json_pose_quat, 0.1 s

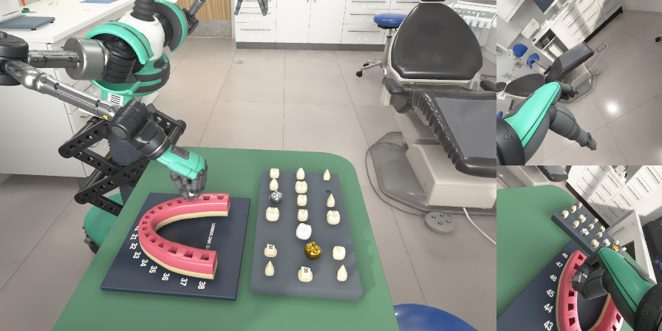R 378 -540 72, -1 0 -100, 99 16 -1, 1, tips 13 34 124, 16 57 125, 7 44 64, -10 41 57, -22 41 51. L 408 434 279, 0 0 -100, -100 0 0, 96, tips 15 12 123, 21 -106 124, 4 -106 125, -13 -107 122, -28 -104 102. Base. Camera 583 -1187 584, -10 83 -55, 99 11 -1
{"right": {"position": [0.378, -0.540, 0.072], "rotation": [0.007, -0.648, -0.762, 0.003], "gripper": 0.001, "thumb": [0.013, 0.034, 0.124], "index": [0.016, 0.057, 0.125], "middle": [0.007, 0.044, 0.064], "ring": [-0.010, 0.041, 0.057], "little": [-0.022, 0.041, 0.051]}, "left": {"position": [0.408, 0.434, 0.279], "rotation": [0.000, -0.707, 0.707, -0.001], "gripper": 0.096, "thumb": [0.015, 0.012, 0.123], "index": [0.021, -0.106, 0.124], "middle": [0.004, -0.106, 0.125], "ring": [-0.013, -0.107, 0.122], "little": [-0.028, -0.104, 0.102]}, "base": [0.000, 0.000, 0.000]}

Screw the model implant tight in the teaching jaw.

{"right": {"position": [0.378, -0.540, 0.074], "rotation": [0.001, -0.769, -0.640, 0.002], "gripper": 0.000, "thumb": [0.020, 0.062, 0.113], "index": [0.021, 0.032, 0.113], "middle": [0.007, 0.045, 0.063], "ring": [-0.011, 0.042, 0.056], "little": [-0.022, 0.042, 0.051]}, "left": {"position": [0.408, 0.435, 0.278], "rotation": [0.000, -0.707, 0.707, -0.002]}}
